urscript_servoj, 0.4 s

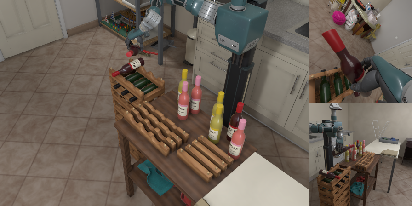R joints 121 83 -121 128 56 -97 87, 419 -388 285, -13 -11 -99, 68 -74 0, 52, tips 20 12 127, 26 80 127, 2 79 125, -16 71 120, -30 90 109. Torso joints 730. Base. Camera 1256 784 1146, -48 -57 -67, -76 65 -1
servoj([2.1084, 1.4483, -2.1038, 2.2338, 0.9696, -1.6946, 1.5103])
rq_move(117)
set_thumb([0.020, 0.012, 0.127])
set_index([0.026, 0.080, 0.127])
set_middle([0.002, 0.079, 0.125])
set_ring([-0.016, 0.071, 0.120])
set_little([-0.030, 0.090, 0.109])
set_torso([0.730])
set_base([0.000, 0.000, 0.0000])

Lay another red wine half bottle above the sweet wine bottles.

servoj([1.9780, 1.4212, -2.1672, 2.1637, 0.9508, -1.8385, 1.6950])
rq_move(156)
set_thumb([0.018, 0.049, 0.120])
set_index([0.025, 0.068, 0.125])
set_middle([0.003, 0.069, 0.123])
set_ring([-0.015, 0.058, 0.117])
set_little([-0.028, 0.093, 0.108])
set_base([0.000, 0.000, -0.0002])
